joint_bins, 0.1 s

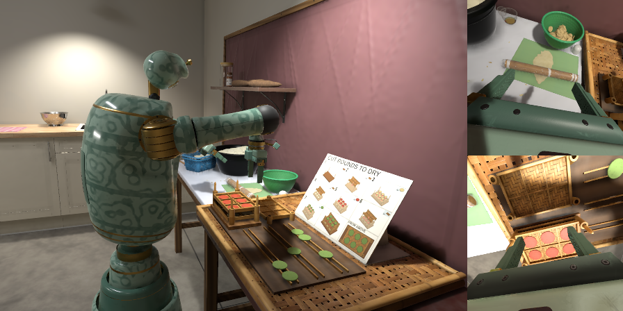R joints 110 5 -106 82 -105 94 47, 486 21 204, -1 -2 -100, 0 -100 2, 82. L joints 39 98 -52 136 39 -50 -90, 460 403 204, 77 4 -64, 5 -100 -1, 110. Torso joints 290. Base. Camera -45 -1102 563, 35 91 -21, 93 -35 3

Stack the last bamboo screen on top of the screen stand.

120 124 126 112 127 123 119 189 128 128 128 128 128 128 128 255 128 128 128 128
